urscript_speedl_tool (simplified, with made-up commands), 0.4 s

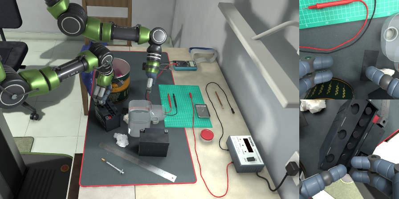R -147 774 811, -13 94 -32, -35 -34 -87, 6, tips 0 -12 130, 12 11 131, -12 11 130. L 58 759 903, -1 100 -2, -15 -2 -99, 46, tips 0 32 129, 12 -30 130, -12 -31 130. Base. Camera 862, 5 67 74, 100 -7 0

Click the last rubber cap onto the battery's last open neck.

right: speedl(in_tool([-0.001, -0.006, 0.009, 0.00, 0.00, 0.00]), a=5)
right: rq_move(241)
right: set_thumb([0.000, 0.000, 0.000])
right: set_index([0.000, 0.000, 0.000])
right: set_middle([0.000, 0.000, 0.000])
left: speedl(in_tool([0.000, 0.000, 0.000, 0.00, 0.00, 0.00]), a=5)
left: rq_move(163)
left: set_thumb([0.000, 0.000, 0.000])
left: set_index([0.000, 0.000, 0.000])
left: set_middle([0.000, 0.000, 0.000])
set_base([0.000, 0.000, 0.000])
